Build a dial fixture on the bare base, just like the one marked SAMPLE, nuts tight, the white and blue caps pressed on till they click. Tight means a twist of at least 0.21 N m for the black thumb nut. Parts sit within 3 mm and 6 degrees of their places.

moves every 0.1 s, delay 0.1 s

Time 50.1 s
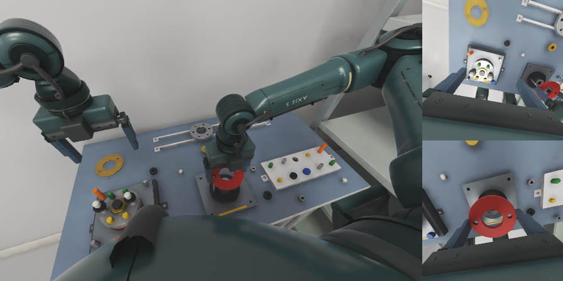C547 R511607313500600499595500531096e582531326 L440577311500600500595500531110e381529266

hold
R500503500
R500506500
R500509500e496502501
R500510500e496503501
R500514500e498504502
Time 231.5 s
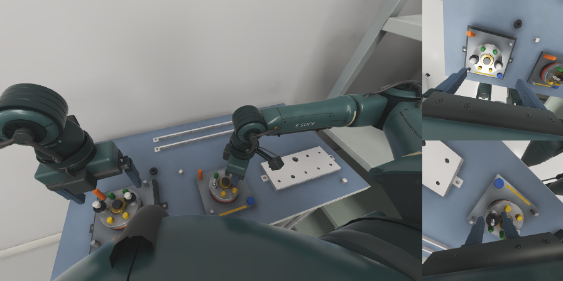C547 R519616316501600499472499404037e594551319 L443590293500600500595500530107e376537260

R500500500500447501500
R500500500500446500500
R500500500500446500500e499492502
R500500500500446500500
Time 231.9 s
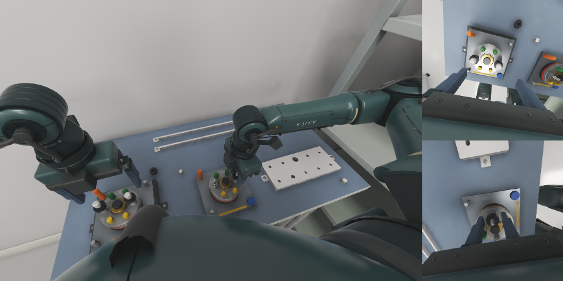C547 R519616316500600499547499412037e594550319 L443590293500600500595500530107e376537260

R500499500500446500500
R500500500500447500500
R500500500500447500500
R500500500500446500500
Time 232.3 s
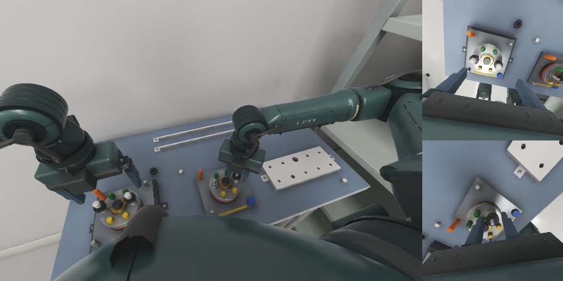C547 R519616316500600499595500470037e593547320 L443590293500600500595500530107e376537260

R500500500500446500500e498492502
R500500500500446500500
R500500500500447500500
R500500500500446500500
